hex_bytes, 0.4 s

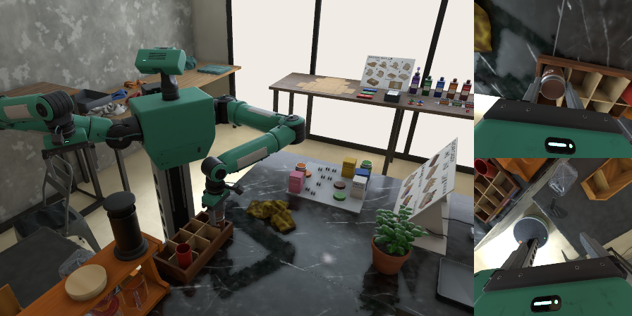R -511 508 859, 0 100 0, -87 0 -49, 110. L -94 774 939, -1 100 1, -51 0 -86, 49. Base. Camera 863, -1 49 87, 100 3 0

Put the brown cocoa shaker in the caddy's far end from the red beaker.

80080080080080080000080480082B8008008009B5800800800
